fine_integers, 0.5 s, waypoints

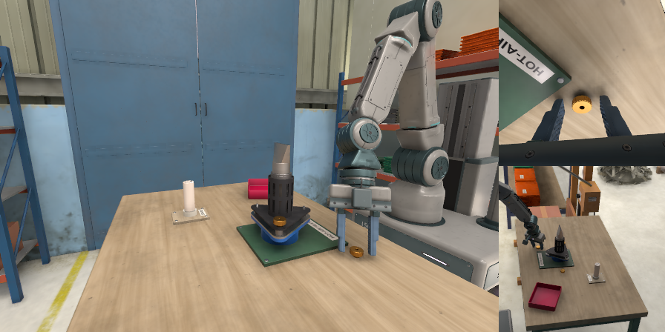R 433 121 19, 21 27 -94, -80 61 0, 45. Camera 797 420 270, -39 -90 -20, -91 40 0
43315,12122,1904,-12526,25265,2243,4498

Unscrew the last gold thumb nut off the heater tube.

45554,12226,6057,-12103,27420,1063,4498
